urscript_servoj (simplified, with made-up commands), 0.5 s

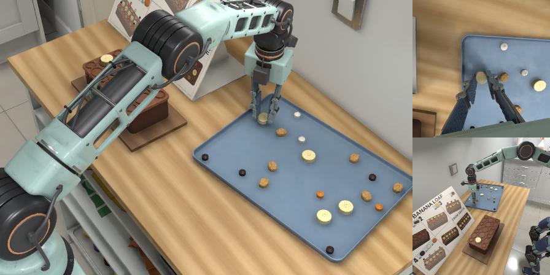R joints -10 65 8 52 -9 64 -11, 682 155 38, 0 0 -100, 47 -88 1, 25. Torso joints 402. Base. Camera -61 -625 1066, 41 56 -72, 81 -59 0
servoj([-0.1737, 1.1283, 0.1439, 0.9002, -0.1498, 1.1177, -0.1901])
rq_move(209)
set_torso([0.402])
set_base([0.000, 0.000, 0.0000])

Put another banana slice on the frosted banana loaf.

servoj([-0.2308, 0.9710, 0.1618, 1.0478, -0.1507, 1.1275, -0.1657])
rq_move(211)
